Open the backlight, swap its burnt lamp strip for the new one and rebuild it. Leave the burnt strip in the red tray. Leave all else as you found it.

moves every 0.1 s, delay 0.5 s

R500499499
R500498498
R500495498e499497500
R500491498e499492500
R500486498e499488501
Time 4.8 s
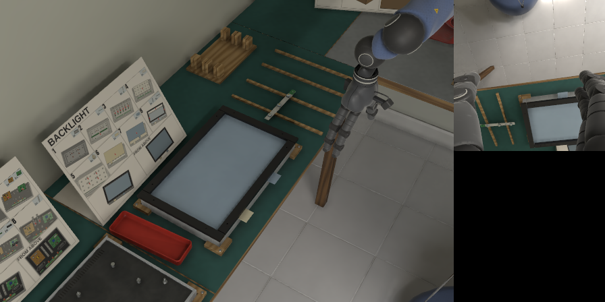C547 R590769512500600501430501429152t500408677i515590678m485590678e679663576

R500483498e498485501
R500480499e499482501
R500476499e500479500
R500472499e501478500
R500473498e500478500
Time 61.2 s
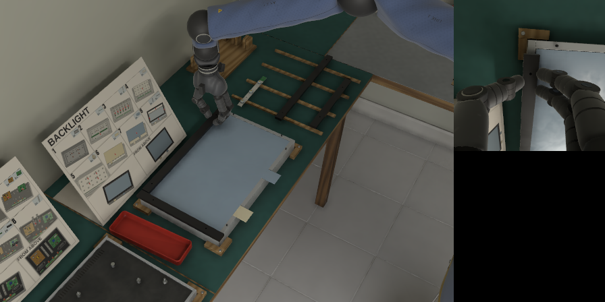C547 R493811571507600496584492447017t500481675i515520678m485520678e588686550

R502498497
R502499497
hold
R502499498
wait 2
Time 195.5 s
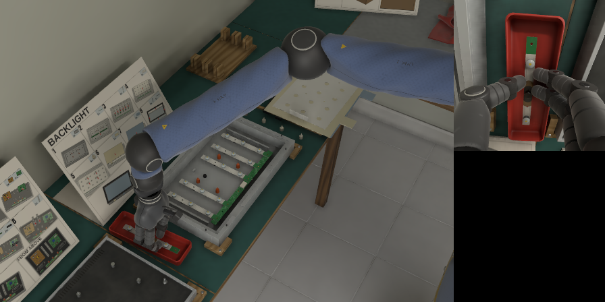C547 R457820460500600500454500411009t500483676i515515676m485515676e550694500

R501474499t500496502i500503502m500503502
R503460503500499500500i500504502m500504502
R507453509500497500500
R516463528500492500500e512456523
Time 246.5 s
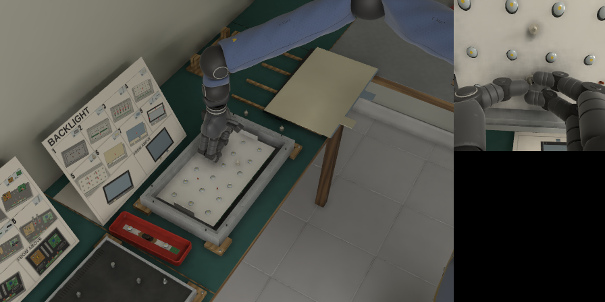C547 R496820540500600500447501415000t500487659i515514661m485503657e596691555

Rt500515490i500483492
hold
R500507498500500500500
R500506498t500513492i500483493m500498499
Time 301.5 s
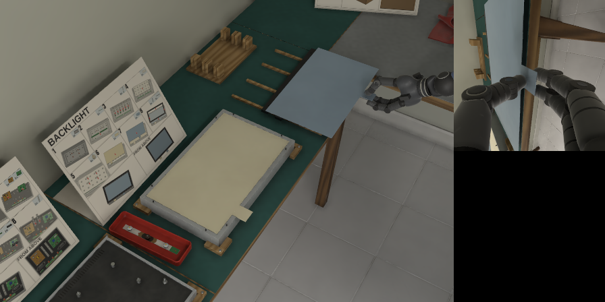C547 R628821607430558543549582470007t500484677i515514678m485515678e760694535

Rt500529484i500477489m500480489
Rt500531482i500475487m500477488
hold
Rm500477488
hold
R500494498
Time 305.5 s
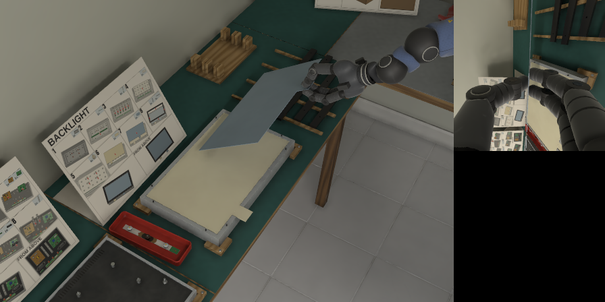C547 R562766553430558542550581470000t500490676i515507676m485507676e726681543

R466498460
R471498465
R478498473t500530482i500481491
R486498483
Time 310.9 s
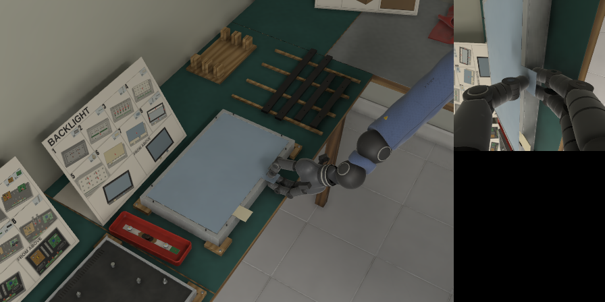C547 R538815510431557544548582469003t500487675i515513678m485513678e675702536

hold
hold
R502499498
R508499494
R516497489500500499500
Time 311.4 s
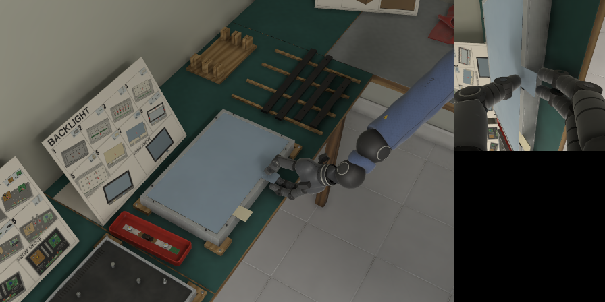C547 R538815510431558544549582469024t500476677i515523678m485522678e675702536

R521491485497500495500
R521484484494500491500e513492505
R513478489492500488500e500480503
R504476495492500486500e484468500
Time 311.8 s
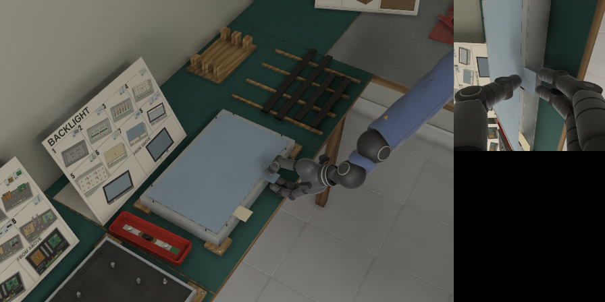C547 R539815510431558544549582469024t500476677i515523678m485522678e675702537

R498477500492501485500e479472497
R498480500492501486500e485483497
R500483500494501488500e489491498
Re491494498
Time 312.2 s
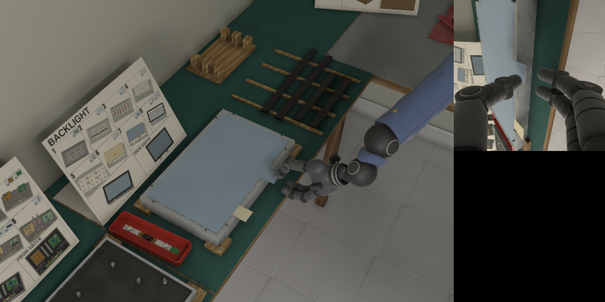C547 R547812504435565540555576465024t500476677i515523678m485522678e680701538

R500495499499501497500
hold
hold
hold
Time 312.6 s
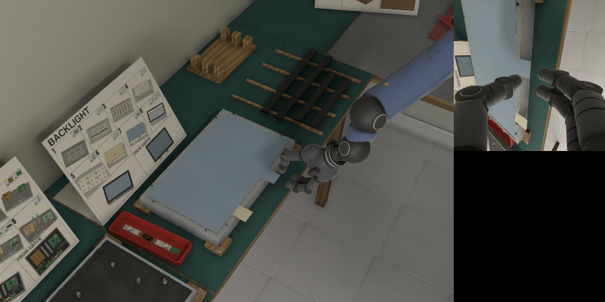C547 R548804504448579532567561458024t500476677i515523678m485522678e676691538

hold
R499498499
hold
hold
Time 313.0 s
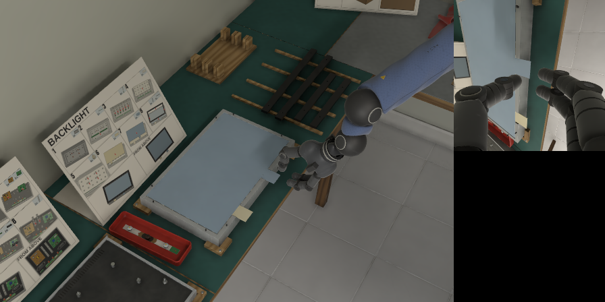C547 R548803504452582531569557456024t500476677i515523678m485522678e674689537

hold
R505491503499500499500t500495500i500504500m500505501
R512485510499500498500
R525487524497500495500m500504500
R536494535495500493500
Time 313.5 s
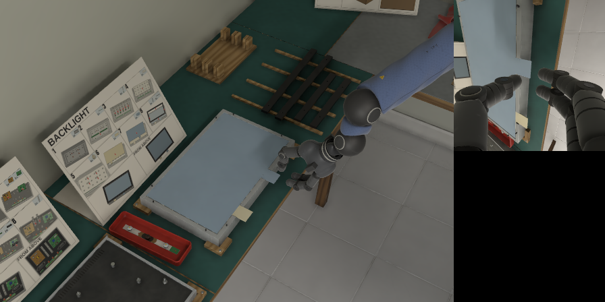C547 R548803504452582531569557456024t500476677i515523678m485522678e673689537

R543497544494500491500e546492510
R546498547494500491500e546489509
R547498548494500490500e543490507
R549499548494500490500e542493505
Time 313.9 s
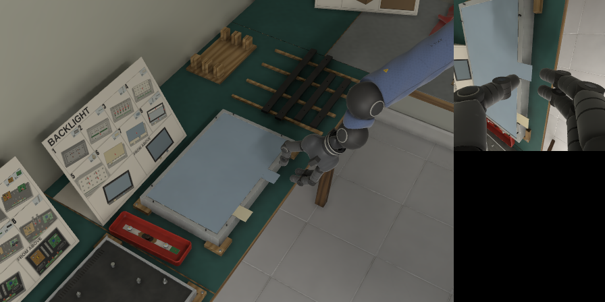C547 R551799507454583530571555456031t500472677i515526678m485526678e676687538

R548497549494500490500
R548499547494500490500
R547498548495500490500
R547498548495500489500e520495500
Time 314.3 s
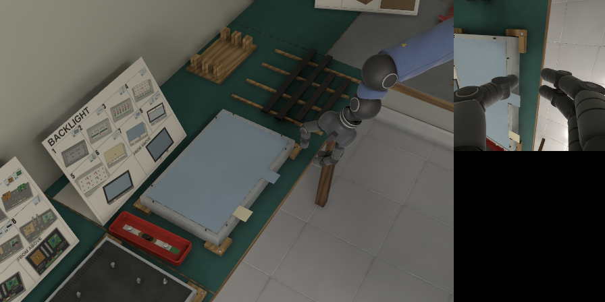C547 R569799526464590523576543452033t500471677i515527678m485527678e694683542

R548498550494500489500e515494500
R546500547494500490500e511495500
R540512540496500491500
R532523532497500493500
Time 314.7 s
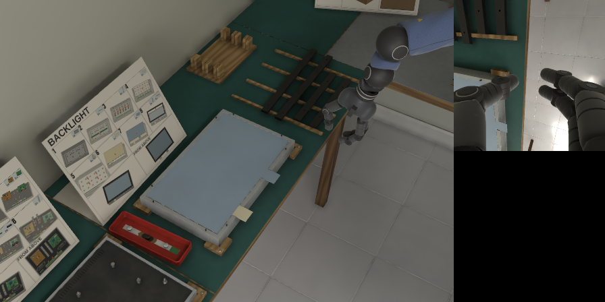C547 R590799546477596514581527449033t500471677i515527678m485527678e711680543

R519529519499500495500
R508526507
R502515500501500499500
hold
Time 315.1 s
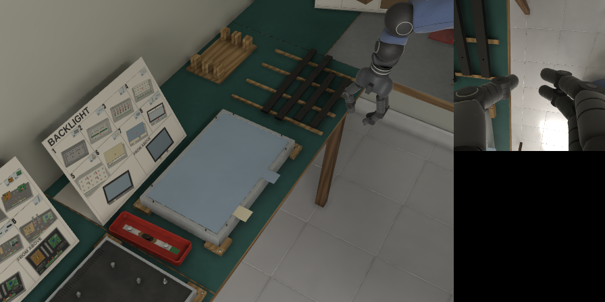C547 R610800566490599505584511447033t500471677i515527678m485527678e720678543

R500498498
hold
hold
B504499500
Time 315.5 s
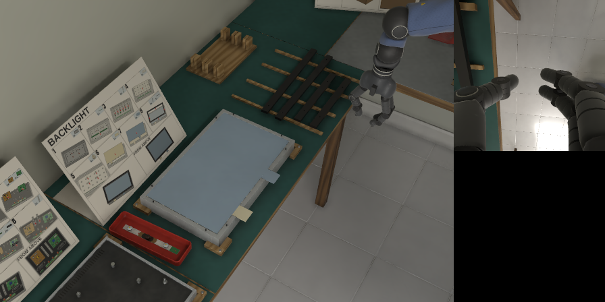C547 R617812573496600503585505447033t500471677i515527678m485527678e718682543

B512497500
B522495500
B530493500
B537491500
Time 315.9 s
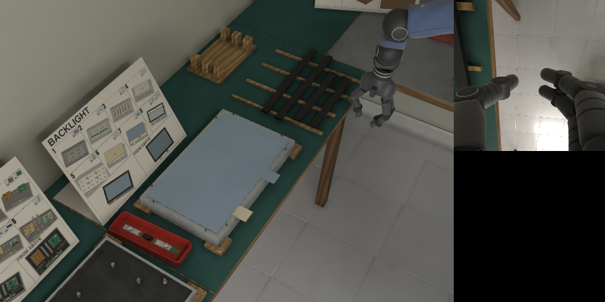C547 R617812573496600503585505447033t500471677i515527678m485527678e718683543

B543489500
B547488500
B550488500
B550488501
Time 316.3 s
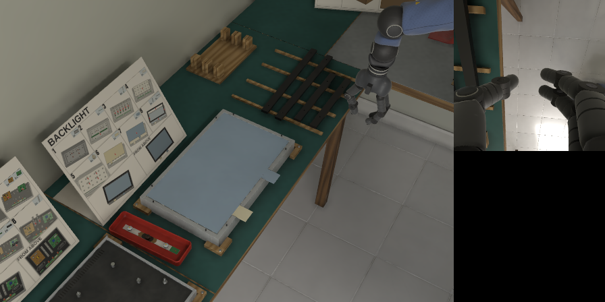C547 R613812577496600503585505447033t500471677i515527678m485527678e714683547

B548488501
B544489500
B539491500
B533492501
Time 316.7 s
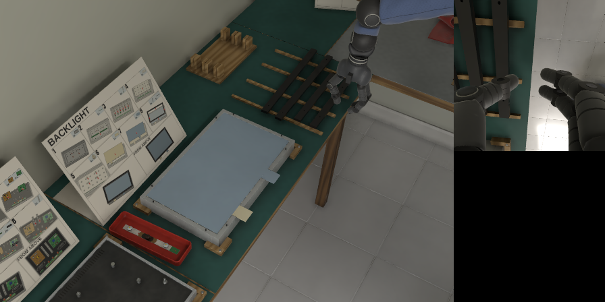C547 R600812591496600503585505447033t500471677i515527678m485527678e702683560

B524494501
B514496500
hold
hold
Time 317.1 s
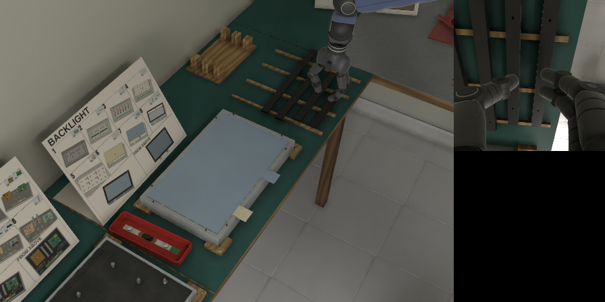C547 R586812606496600503585505447033t500471677i515527678m485527678e688682574

hold
hold
hold
hold
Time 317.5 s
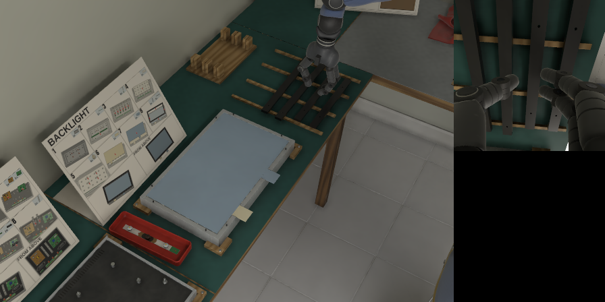C547 R580812612496600503585505447033t500471677i515527678m485527678e681682582

hold
hold
hold
hold
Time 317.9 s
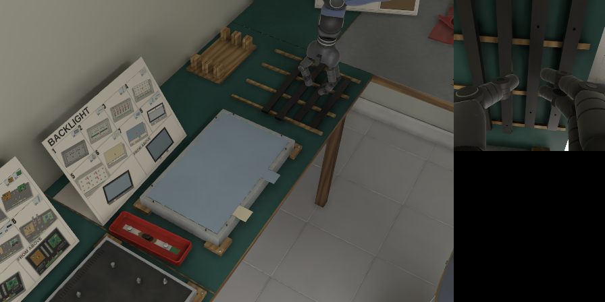C547 R580812612496600503585505447033t500471677i515527678m485527678e681682583

R502507496
R503516493
R504520493
R502515496
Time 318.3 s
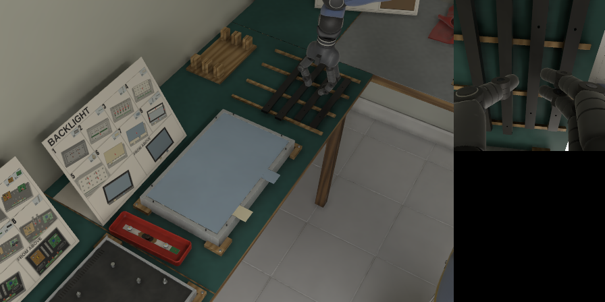C547 R580812612496600503585505447033t500471677i515527678m485527678e681683582

R502509498
hold
hold
hold
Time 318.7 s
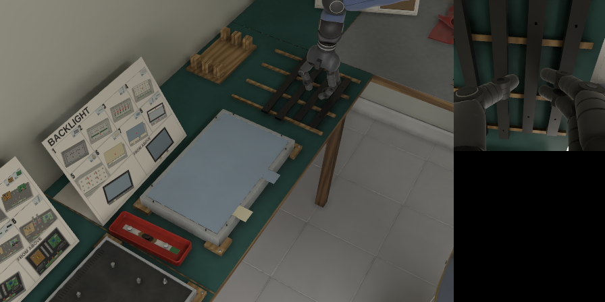C547 R581817610496600503585505447033t500471677i515527678m485527678e680684582

Rt500506500i500495500m500495500
R500498499
Rt500506500i500495500
Rt500506500i500495500m500495500
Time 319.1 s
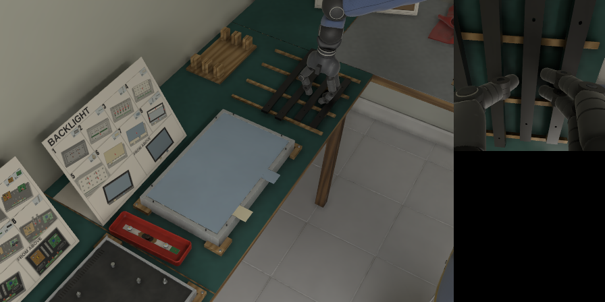C547 R581821610496600503585505447033t500471677i515527678m485527678e680686582

Rt500506500i500495500m500495500
Rt500501500i500499500m500499500
Rt500510496i500492497m500493498
Rt500520490i500484493m500486494
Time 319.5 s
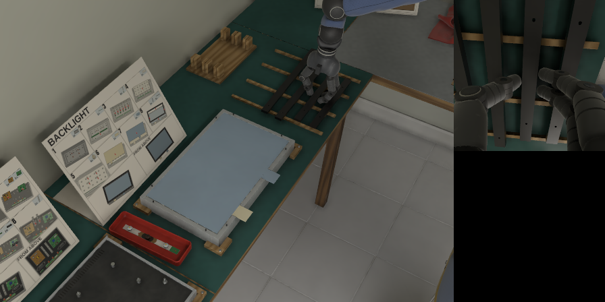C547 R581821610496600503585505447024t500476677i515523678m485523678e680686582

Rt500527486i500479491m500480491
Rm500480492
Rt500526488i500479492m500479492
hold
hold
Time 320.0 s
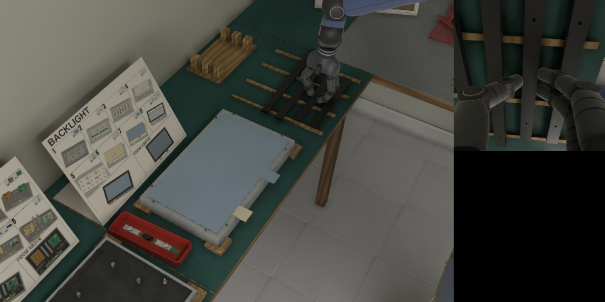C547 R581820610496600503585505447019t500479677i515521678m485521678e680686582

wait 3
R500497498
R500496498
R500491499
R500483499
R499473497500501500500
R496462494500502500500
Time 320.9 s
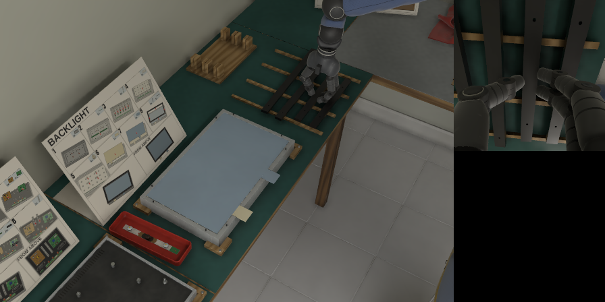C547 R581821610496600503585505447017t500481676i515521678m485521678e680686582

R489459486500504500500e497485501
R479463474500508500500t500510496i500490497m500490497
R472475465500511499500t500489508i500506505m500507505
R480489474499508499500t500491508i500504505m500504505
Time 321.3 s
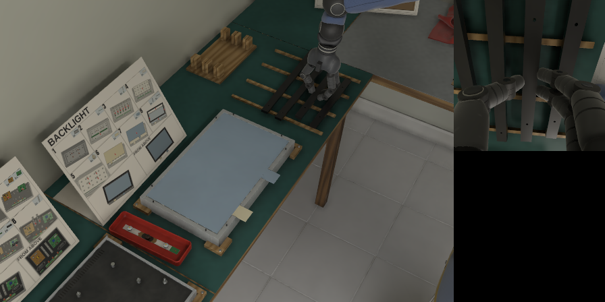C547 R581816610496600503585505447017t500481676i515521678m485521678e681685582

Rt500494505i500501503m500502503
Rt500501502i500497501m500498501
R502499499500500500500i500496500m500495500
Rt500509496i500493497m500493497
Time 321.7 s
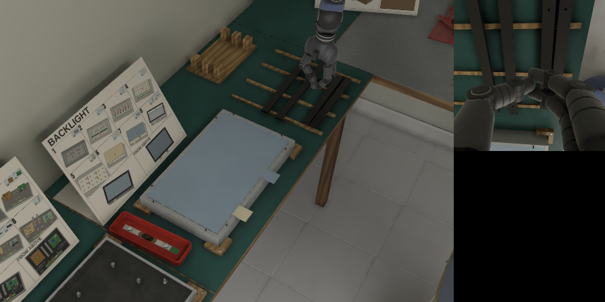C547 R575801603495600504580506440000t500497670i515507674m485507674e681679582

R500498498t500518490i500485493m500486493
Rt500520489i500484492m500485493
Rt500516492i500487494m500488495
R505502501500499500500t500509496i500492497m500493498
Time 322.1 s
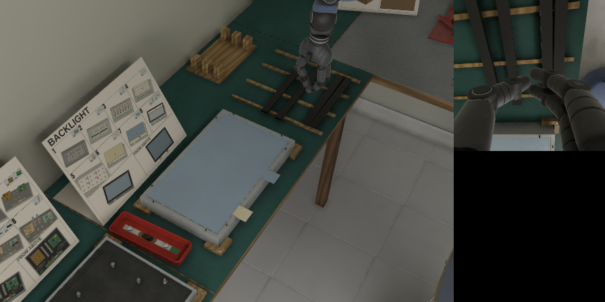C547 R572800599496600503577505436000t500491677i515509678m485510678e677679582

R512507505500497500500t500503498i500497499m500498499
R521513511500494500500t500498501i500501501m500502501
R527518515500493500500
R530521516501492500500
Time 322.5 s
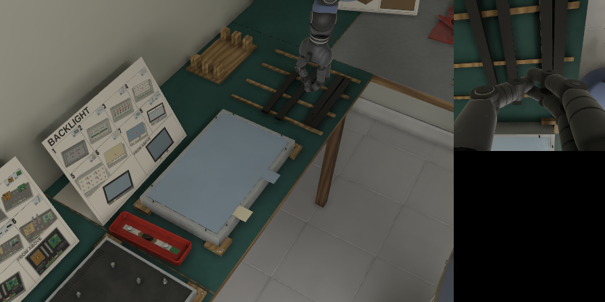C547 R572800598496600504577505436000t500496674i515505677m485505676e677679583

R528522515501492501500
R520519510500494501500
R509517504
R502512500
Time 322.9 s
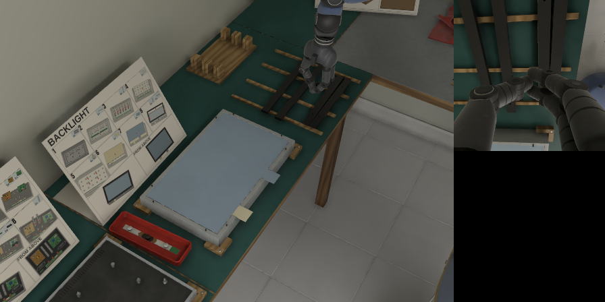C547 R578804602496600503580505440000t500494675i515506678m485506677e680680582

R500507499501500500500
R501502499
R501502498m500499500
R499501499
